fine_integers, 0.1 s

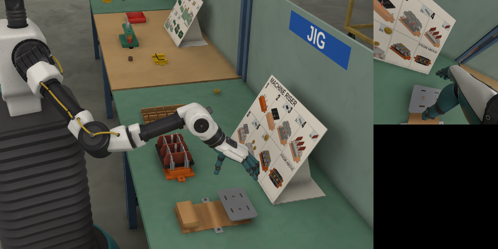R 509 -645 130, 8 2 -100, 86 -50 6, 96, tips 15 -12 123, 21 105 125, 4 107 125, -13 107 122, -28 103 103. Base. Camera -128 -1619 960, 37 78 -50, 90 -43 1
50889,-64488,13014,26987,15519,1221,9600,1544,-1184,12281,2105,10456,12462,361,10666,12537,-1261,10661,12190,-2761,10311,10292,0,0,0

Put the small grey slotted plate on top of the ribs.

50414,-66147,12296,25719,17783,564,9600,1549,-1196,12277,2070,10526,12434,357,10684,12534,-1258,10679,12185,-2782,10479,10253,3,-14,0
